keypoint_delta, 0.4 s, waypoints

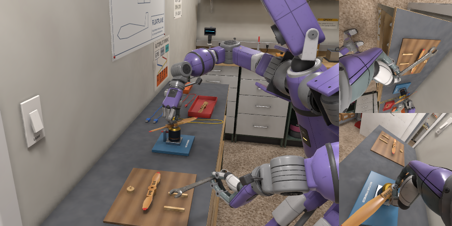R 22 480 1179, 0 100 1, -41 1 -91, 8, tips 18 31 106, 18 64 108, 6 43 74, -10 40 66. L 122 433 692, -53 0 84, 0 -100 0, 0, tips 16 -40 124, 24 -54 125, 6 -53 124, -10 -38 58. Base. Camera 583, 0 35 94, 100 -1 0

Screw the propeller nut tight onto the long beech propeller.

R500500498475500503524500494t500500500i500500500m500500500r500500500 L500500500t502475489i497512495m499511494r500500500 B500500500
